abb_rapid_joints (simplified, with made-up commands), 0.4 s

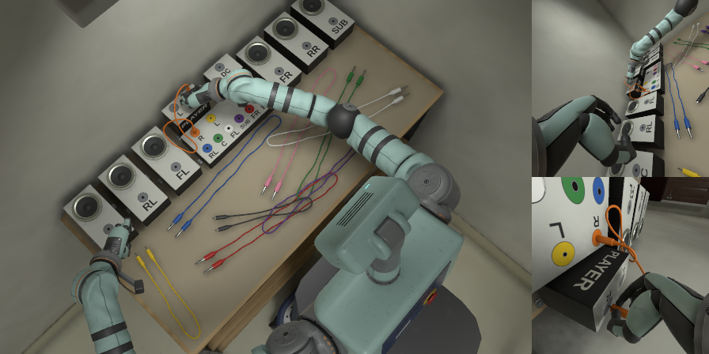R joints 77 27 -37 51 74 -40 -69, 797 -87 113, 81 -11 -58, 13 99 0, 3, tips 14 26 92, 15 45 93, 5 38 53. L joints 56 89 -30 99 135 -61 -14, 559 311 229, 16 -20 -97, -63 74 -26, 12, tips 14 -22 90, 14 -57 91, 6 -37 62. Torso joints 161. Base. Camera 134 289 1421, 23 -25 -94, -73 -68 0
T_ROB_R: MoveAbsJ [76.7,26.7,-37.1,50.7,74.4,-39.8,-68.9], v10, fine, tool0;
T_ROB_R: g_MoveTo 2.7;
T_ROB_R: Set_thumb [14.0,26.4,91.8];
T_ROB_R: Set_index [15.5,45.1,93.4];
T_ROB_R: Set_middle [5.1,38.4,52.6];
T_ROB_L: MoveAbsJ [55.7,89.0,-29.7,98.7,134.9,-61.4,-14.3], v10, fine, tool0;
T_ROB_L: g_MoveTo 12.0;
T_ROB_L: Set_thumb [14.4,-22.0,90.2];
T_ROB_L: Set_index [14.3,-56.8,91.1];
T_ROB_L: Set_middle [5.5,-36.6,62.3];
Set_torso [160.8];
Set_base [0.0,0.0,0.0];

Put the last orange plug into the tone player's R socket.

T_ROB_R: MoveAbsJ [76.9,27.0,-37.1,51.0,74.4,-40.2,-68.5], v10, fine, tool0;
T_ROB_R: g_MoveTo 7.0;
T_ROB_R: Set_thumb [13.7,22.8,91.4];
T_ROB_R: Set_index [15.4,48.5,93.7];
T_ROB_R: Set_middle [5.1,38.4,52.7];
T_ROB_L: MoveAbsJ [55.7,89.1,-29.7,98.8,135.0,-61.4,-14.3], v10, fine, tool0;
T_ROB_L: g_MoveTo 12.4;
T_ROB_L: Set_thumb [14.4,-22.1,90.2];
T_ROB_L: Set_index [14.3,-56.7,91.2];
T_ROB_L: Set_middle [5.5,-36.6,61.8];
Set_base [-0.1,-0.1,0.0];
